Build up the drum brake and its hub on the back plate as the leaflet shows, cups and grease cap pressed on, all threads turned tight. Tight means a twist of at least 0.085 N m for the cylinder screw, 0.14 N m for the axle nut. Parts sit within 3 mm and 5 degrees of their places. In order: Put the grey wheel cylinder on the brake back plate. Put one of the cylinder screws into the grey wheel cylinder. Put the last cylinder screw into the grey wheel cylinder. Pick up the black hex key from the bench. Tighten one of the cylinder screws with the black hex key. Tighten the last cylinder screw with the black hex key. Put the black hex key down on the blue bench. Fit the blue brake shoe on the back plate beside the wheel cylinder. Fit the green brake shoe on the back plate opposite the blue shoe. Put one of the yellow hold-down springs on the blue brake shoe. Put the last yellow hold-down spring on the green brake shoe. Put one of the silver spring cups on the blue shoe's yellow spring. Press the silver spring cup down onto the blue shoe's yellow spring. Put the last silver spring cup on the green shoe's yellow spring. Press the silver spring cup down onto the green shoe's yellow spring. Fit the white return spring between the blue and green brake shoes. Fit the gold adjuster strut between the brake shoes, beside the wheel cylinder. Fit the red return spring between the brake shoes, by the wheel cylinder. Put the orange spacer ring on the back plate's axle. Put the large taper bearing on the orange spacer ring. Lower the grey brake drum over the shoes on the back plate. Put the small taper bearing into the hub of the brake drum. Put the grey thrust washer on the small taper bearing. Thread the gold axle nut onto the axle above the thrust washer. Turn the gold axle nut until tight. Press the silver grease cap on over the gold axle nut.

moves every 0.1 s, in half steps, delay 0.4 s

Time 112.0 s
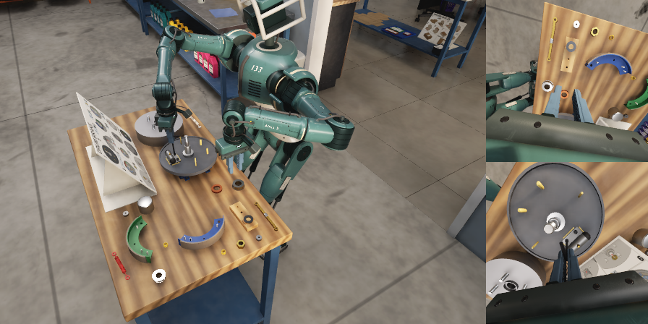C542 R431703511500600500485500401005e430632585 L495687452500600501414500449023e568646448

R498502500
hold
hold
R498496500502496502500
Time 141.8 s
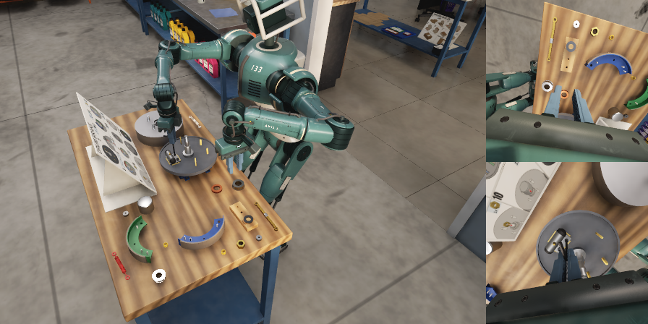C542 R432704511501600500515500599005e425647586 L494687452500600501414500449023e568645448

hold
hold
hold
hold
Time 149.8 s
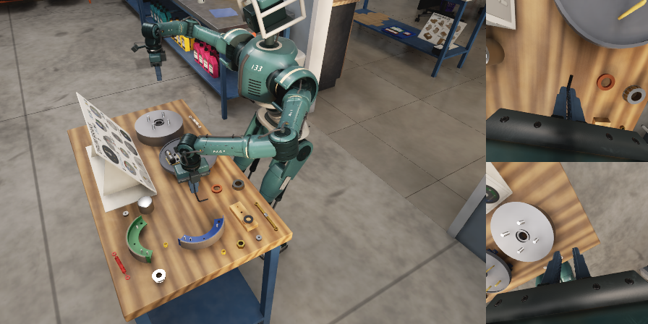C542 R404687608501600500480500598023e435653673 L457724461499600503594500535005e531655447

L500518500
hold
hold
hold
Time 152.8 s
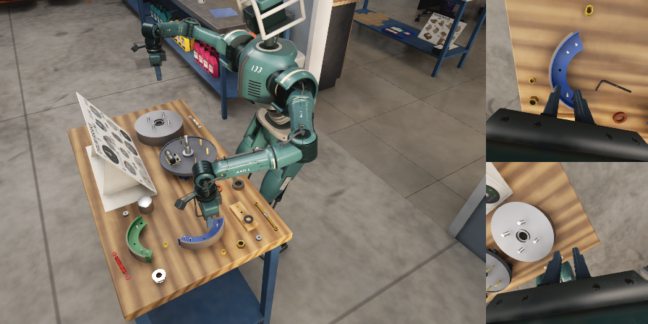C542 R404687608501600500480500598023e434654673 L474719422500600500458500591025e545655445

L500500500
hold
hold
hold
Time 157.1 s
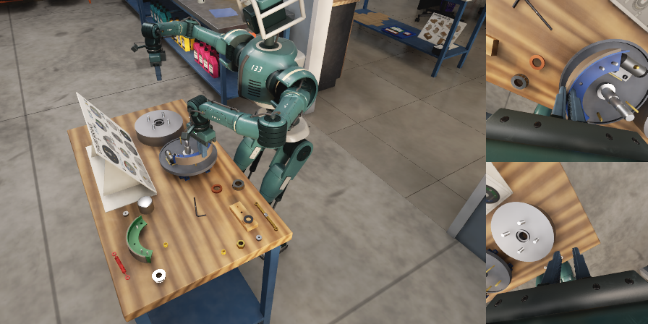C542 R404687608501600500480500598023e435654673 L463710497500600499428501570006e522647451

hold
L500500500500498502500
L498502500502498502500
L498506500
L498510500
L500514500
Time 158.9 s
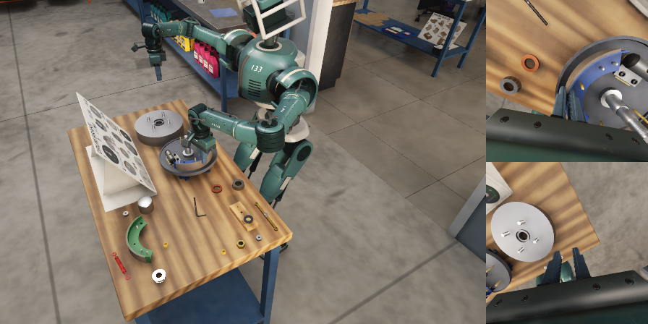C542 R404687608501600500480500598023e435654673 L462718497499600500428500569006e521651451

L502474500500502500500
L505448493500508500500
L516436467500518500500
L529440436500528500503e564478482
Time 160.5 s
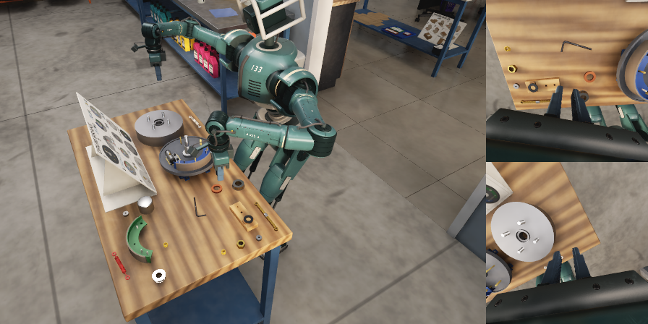C542 R404687608501600500480501598023e435654673 L483698453499600500479499598018e558650446

L545488400498532500500
L545488400498532500503
L545488400498534498500
L543486401498534498500
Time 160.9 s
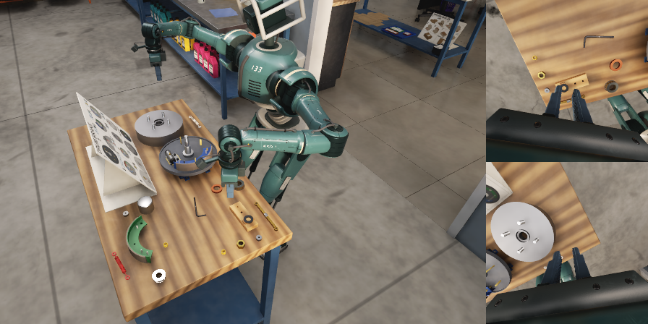C542 R404687608501600500480500598023e435654673 L493695432499600501503499600021e566651447

L541486401498532500500e475484496
L542488405498530500500
L533490423498526500500
L522494443498518498500
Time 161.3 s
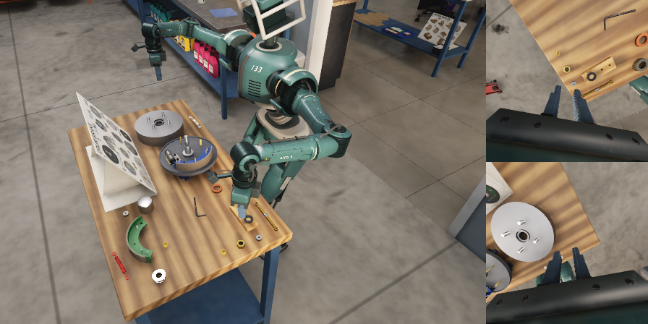C542 R404687608501600500480500598023e435654673 L503692410500600501527499596024e567652447

L509496470498510498500
hold
hold
hold
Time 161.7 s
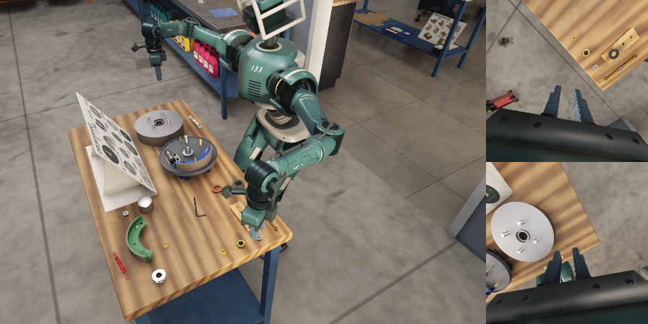C542 R404687608501600500480500598023e435654673 L512690391500600501547499588024e561649446

hold
B499503494
B497507484
B495512471
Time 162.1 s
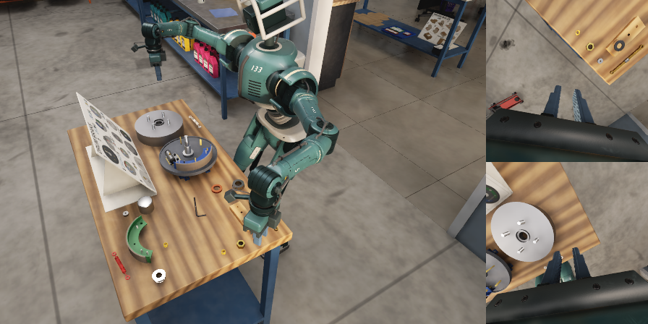C542 R404687608501600500480500598023e435654673 L513689387500600501551499586024e558648446

B494517461
B492522450
B491526442
B491529434
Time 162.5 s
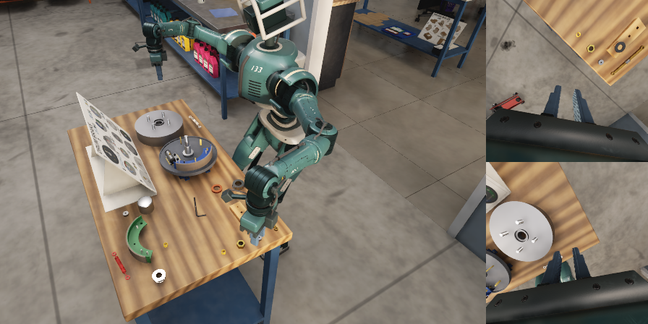C542 R406687609501600500482500598023e438654674 L510689387500600500553500585024e556648445

B490531428
B489534423
B489535422
B490535422
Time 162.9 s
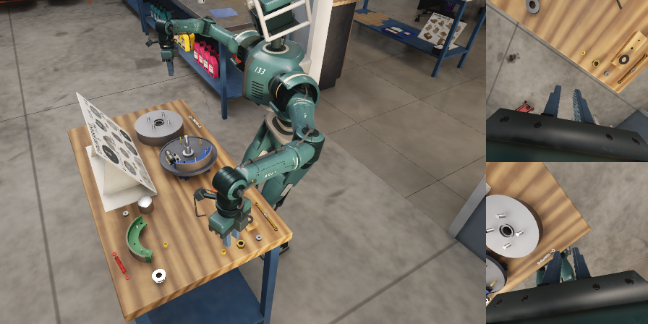C542 R419687621501600500496500600023e459654680 L490689386500600500564500577024e544648436

B490534422
B490532426
B490530430
B491527438
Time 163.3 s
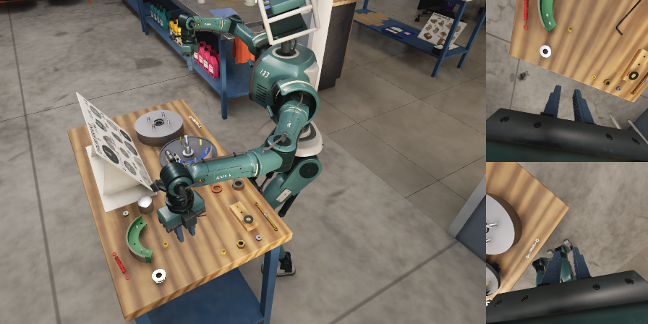C542 R442687635500600499519501598023e494654683 L459689389500600500580500560024e523648427

B492524446
B494520455
B495515465
B496510477
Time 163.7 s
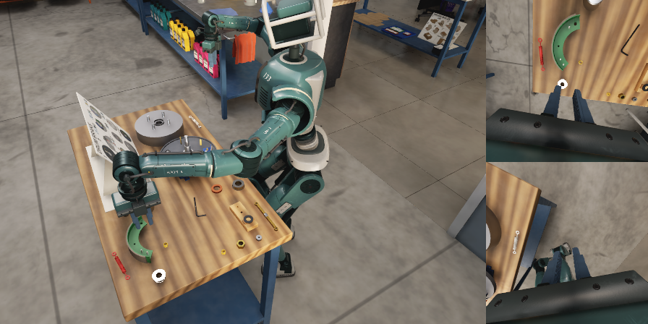C542 R467687643500600499540501592023e529654679 L429689400501600500591499541024e499648422

B498504489
hold
hold
hold
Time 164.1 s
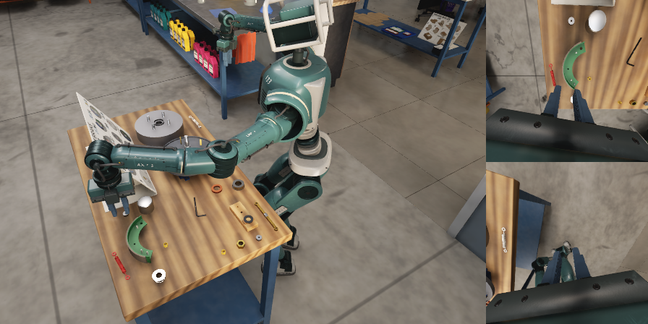C542 R483687645500600499552501585023e550654672 L412689410501600500596499528024e485648422

hold
R500500500
hold
hold
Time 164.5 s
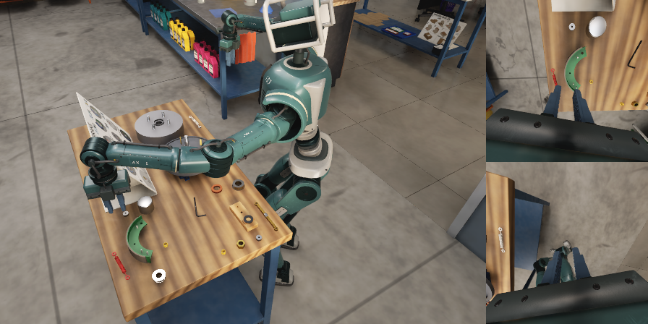C542 R485687646500600499554501584023e553654671 L410689412501600500597499526024e483648423

L498522502
L497548505
L495572505500502500500
L491586508
L491592508
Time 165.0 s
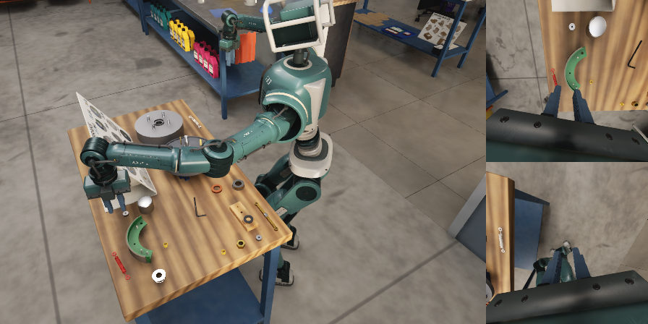C542 R485687646500600499554500584023e553654671 L410689412500600500596500526024e483648423

L493586507
L495570507500502502500
L495550507
L496526503
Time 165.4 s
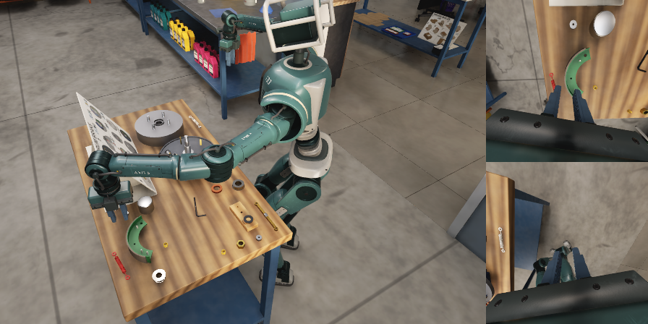C542 R485687646500600499554500584023e553654671 L409704413501600500597500525024e483653422

hold
hold
hold
hold
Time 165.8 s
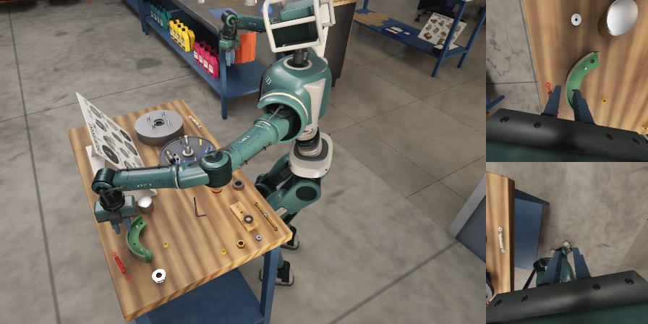C542 R485687646500600499554500584023e553654671 L407719414500600500597500524024e482658422

L500520502
L502542502
L502550502500500498500e493508505
L500542500
L500522500
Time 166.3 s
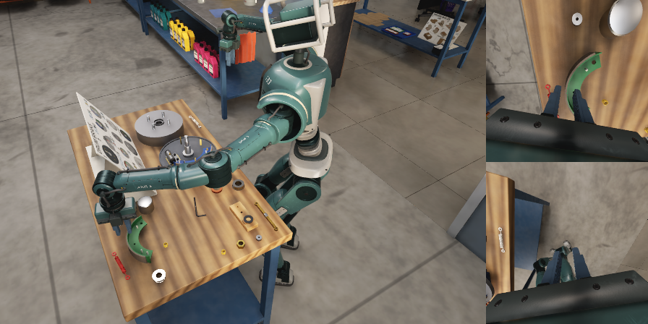C542 R485687646500600499554500584023e553654671 L407720414500600500597500524024e482658422

L500508500
L500500500
L500500500500500500476
hold
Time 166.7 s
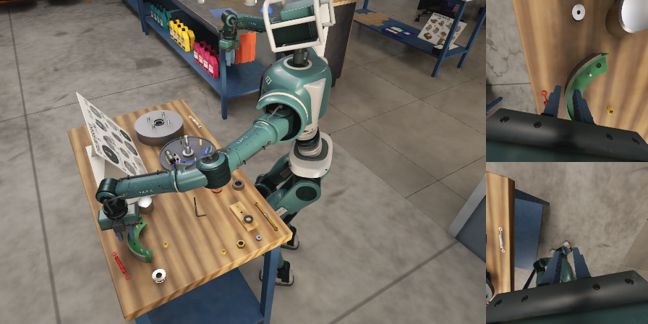C542 R485687646500600499554500584023e553654671 L407729415500600500597500524024e481660424

hold
hold
hold
hold
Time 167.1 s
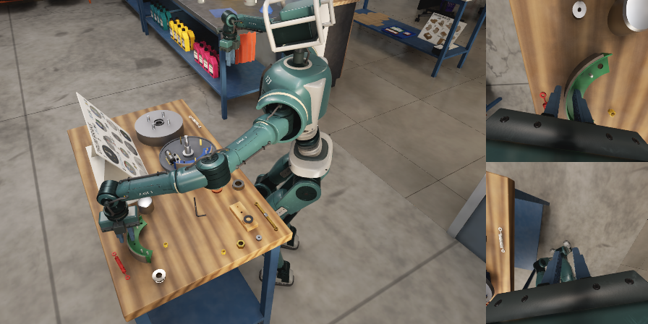C542 R485687646500600499554500584023e553654671 L407730415500600500597500524019e481661424

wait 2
L500474502500506500500
L501446508500512500500
L507424527500518500500
L513416550500524500500
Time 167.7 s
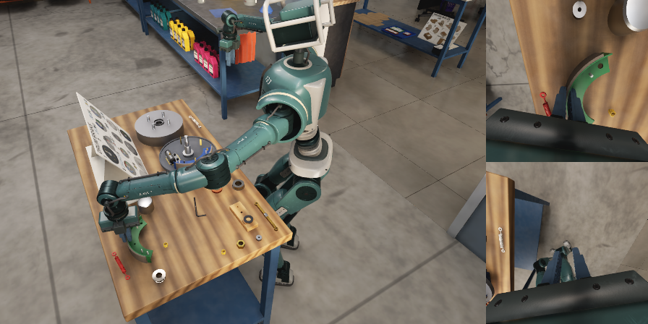C542 R485687646500600499554500584023e553654671 L407730414500600500597500524006e481661424

L519422572500530500500
L524438585500534500500
L525452593500534500500
L526462597502532498500e498486502
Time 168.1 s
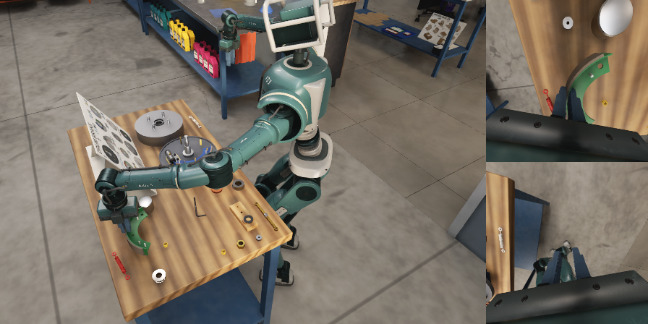C542 R485687646500600499554500584023e553654671 L408718418500600500599500514006e483658422

L527466601502530498500e495486505
L526470599500526498500e491490508
L527470601500526500500e484488513
L529470600502528500500e477488518
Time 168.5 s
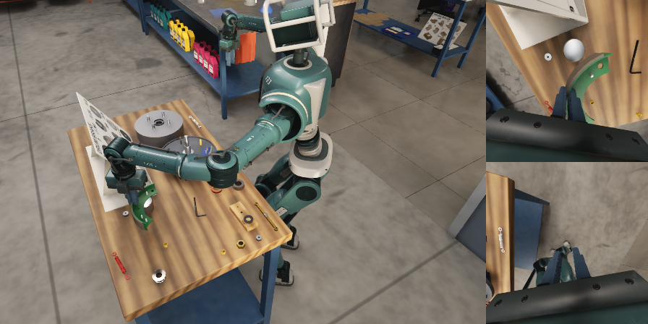C542 R485687646500600499554500584023e553654671 L413706437499600499599501490006e487655419

L529470600502528498500e474484523
L527470601500526498500
L527470601500526500500
L527470601500528500500
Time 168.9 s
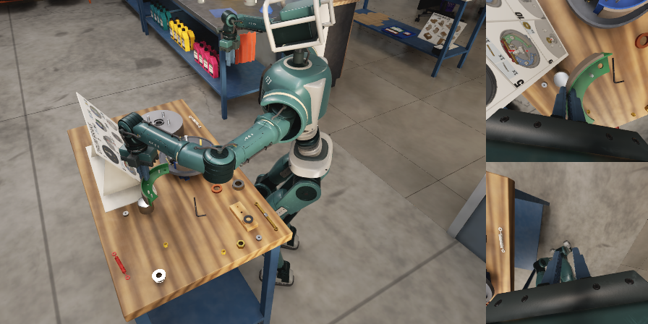C542 R485687646500600499554500584023e553654671 L419700458499600499595501470006e484652421

L526470599500528500500
L526470599500526500500e464472547
L528470599502526498500
L527470601500526498500
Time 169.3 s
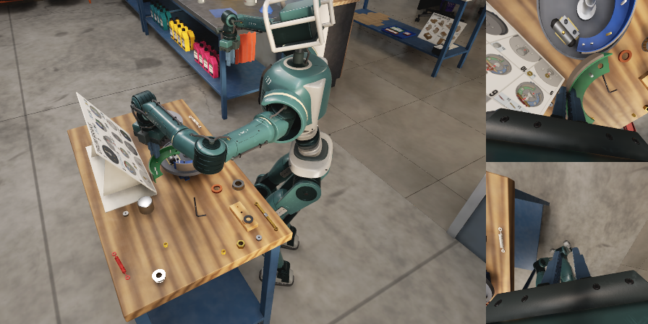C542 R485687646500600499554500584023e553654671 L424693480499600500587500451006e478649426

L526472599500528500500
L526476599500528500500
L526490599502532500500e468484571
L526508599500536500500e471490572
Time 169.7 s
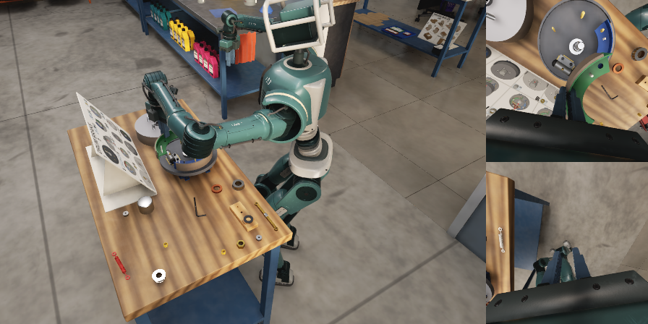C542 R485687646500600499554500584023e552654671 L430687502500600500575500434006e470644437

L524538585500538500500e473510564
L519568570500540500500e477526551
L512588543502538500500e483536532
L506594521502532500500
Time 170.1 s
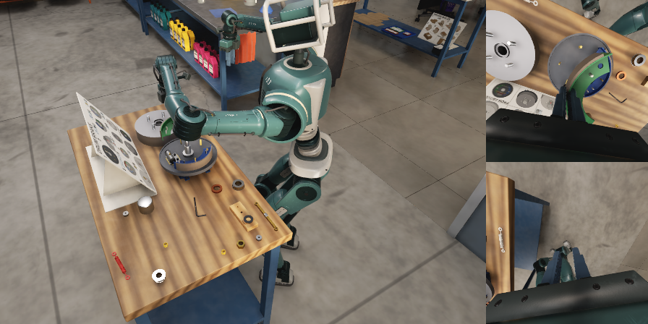C542 R485687646500600499554500584023e552654671 L436684524500600500558500419006e462640452

L503578506500522500500
L502556500500514500500
L500528500500508500500
hold
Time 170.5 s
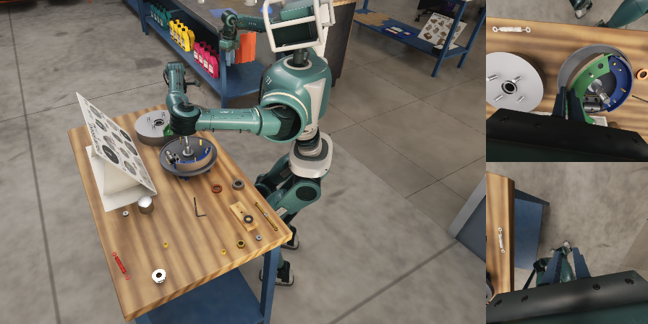C542 R485687646500600499554500584023e553654671 L439699537500600500533500406006e457644463

hold
hold
hold
L500500500498500502500
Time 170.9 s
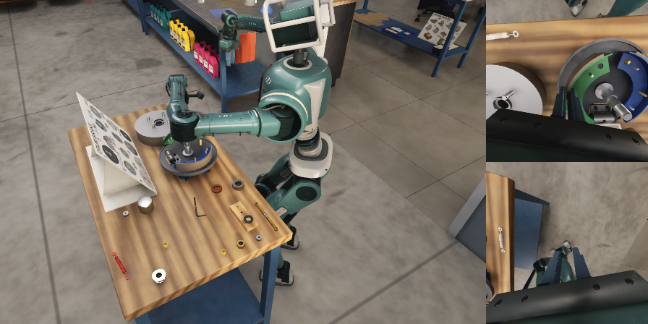C542 R485687646500600499554500584023e553654671 L439710537500600500524500403006e456651464

L498502502
L498506502
L500510500
L500514500
L500518500
L500522500
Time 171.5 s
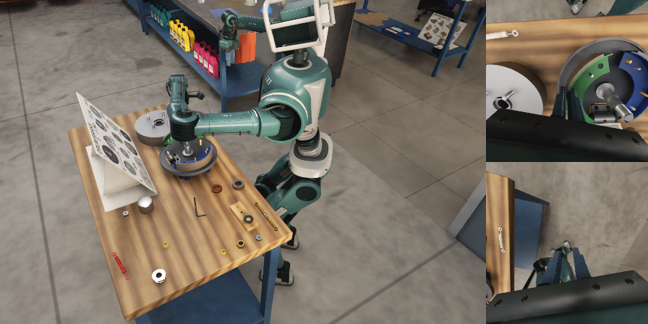C542 R485687646500600499554500584023e553654671 L439710537499600499524500403006e456651464

L502522500
L500518500
L500512500
hold
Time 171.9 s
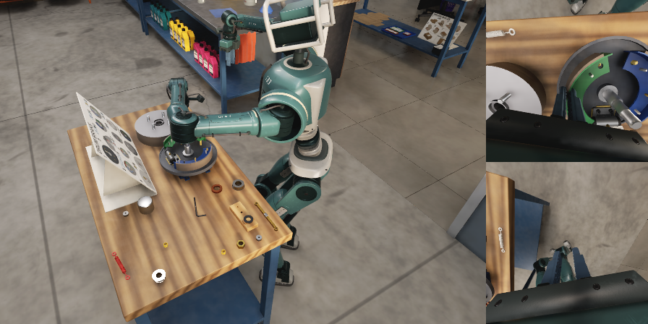C542 R485687646500600499554500584023e553654671 L439714537499600499524500403006e456653464

hold
hold
L500502500500500500510
L500502500500500500509
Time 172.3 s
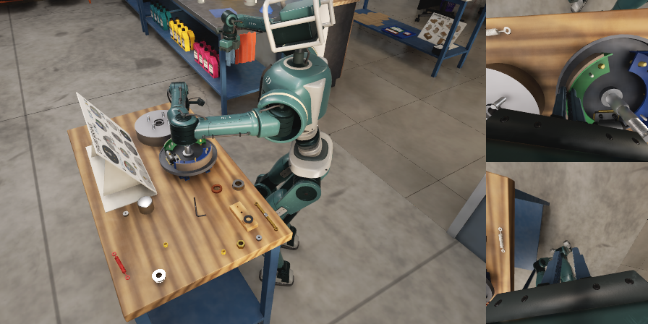C542 R485687646500600499554500584023e553654671 L439718537499600499524500403006e455655464

hold
hold
L500486500
L500460500498494502500
L499432492500480502503e505462493
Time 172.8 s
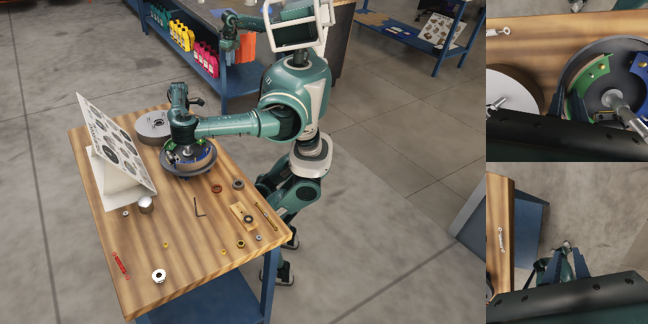C542 R485687646500600499554500584023e553654671 L439718537500600500524500403015e455655464

L497414482500460500500e509450484
L490414459500448498505
L481432432500446500500
L481456410500450500507
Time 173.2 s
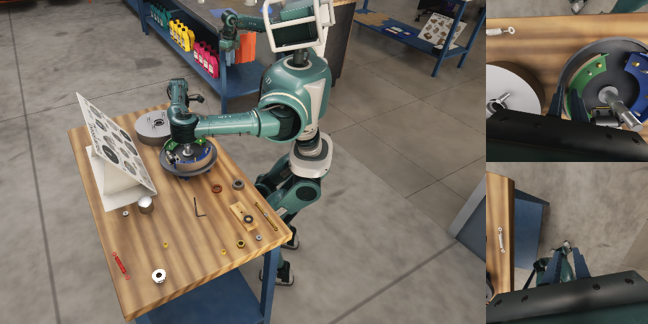C542 R485687646500600499554500584023e553654671 L439712537499600499527499404015e456653464

L490474400500458500500
L499484396500458498500
L507490395500452498500e550502418
L511490394500448500504e558502418
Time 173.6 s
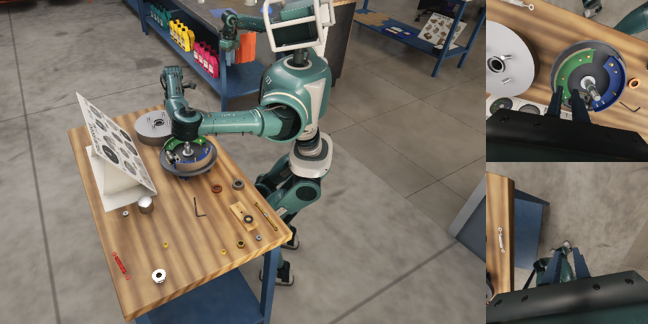C542 R485687646500600499554500584023e553654671 L436696526499600499560500420022e459645457

L517492395500446500500e563506423
L520492397498448498500
L522492396498452498500
L522492396500454500504
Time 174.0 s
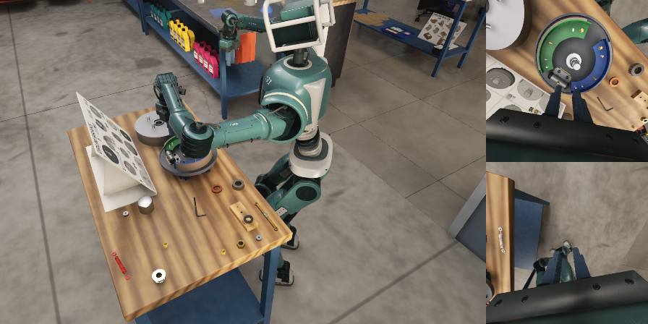C542 R485687646500600499554501584023e553654671 L437693503499600500584500446026e468645439

L522492398500454500500
L520492411500460498500
L514494432498470498500
L509498458498482500500
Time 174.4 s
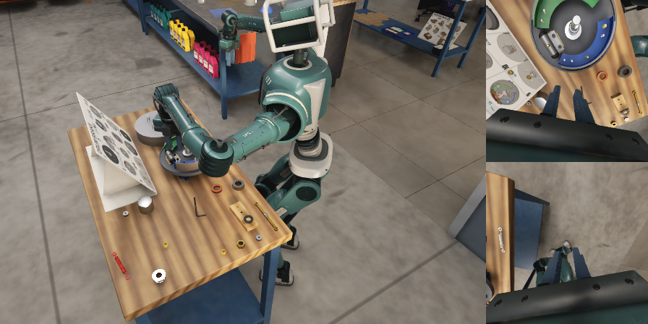C542 R485687646500600499554501584023e553654671 L441691481500600500598500481030e483648423

hold
L501500496500498500500
hold
hold
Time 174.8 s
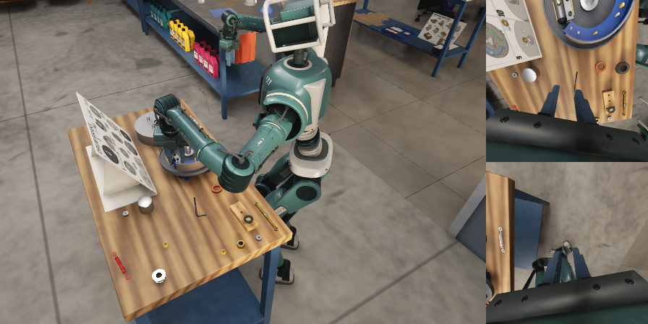C542 R485687646500600499554500584023e553654671 L445689464500600500600500508030e496653413

B498502503
B492509511
B485517522
L501500496500500500500 B479524530
B477526533
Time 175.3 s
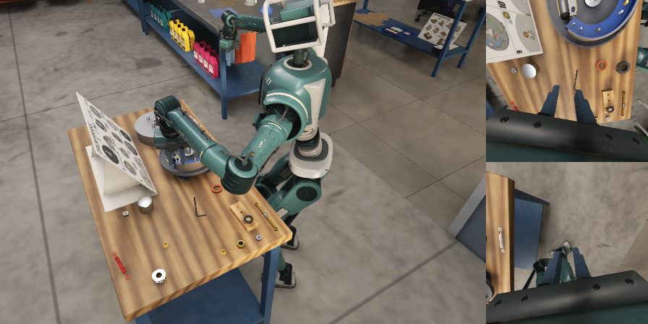C542 R485687646500600499554500584023e553654671 L446689462500600500600500510030e498653412

B478524530
L500500502 B484518522
B492509512
B496505507
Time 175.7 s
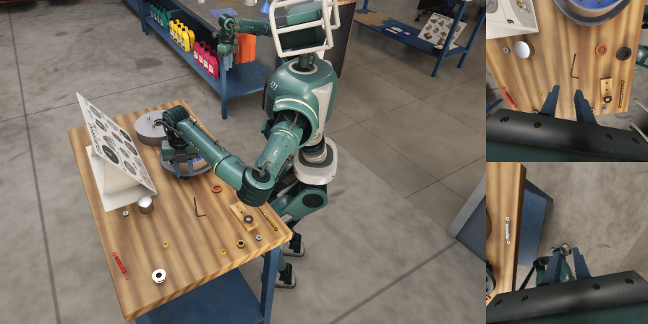C542 R483687631500600499548500588023e549654663 L456689446500600499599500516030e509653402

B494509511
B488518520
B483525528
B481527531
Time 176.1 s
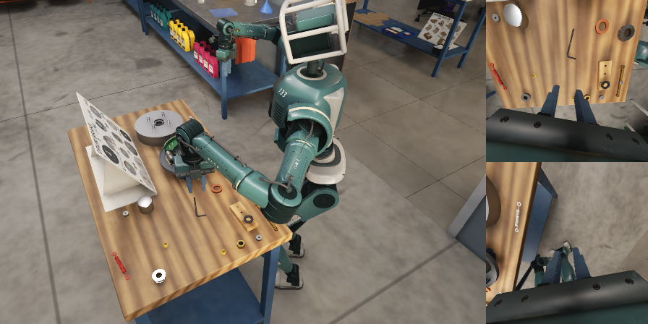C542 R482687618500600500543500590023e545654653 L466689432500600500598500522030e524653389

B482525528
B486519521
B492511512
hold
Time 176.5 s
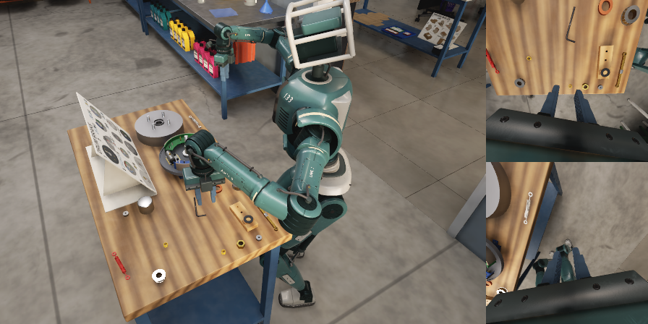C542 R480687604500600499537500593023e542654644 L476689417500600500596500528030e534653380

hold
hold
hold
hold
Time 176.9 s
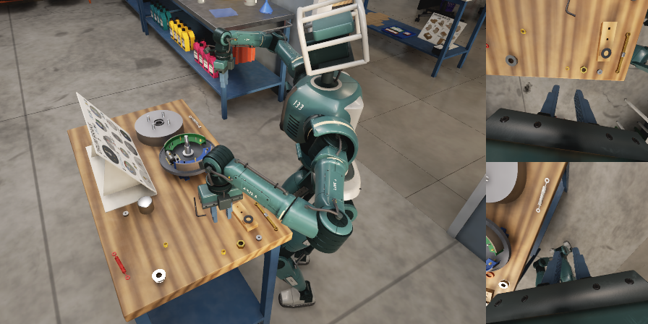C542 R480687592500600500532500595023e538654633 L486689404500600500594500534030e549653369

hold
hold
L500526500
L500556500
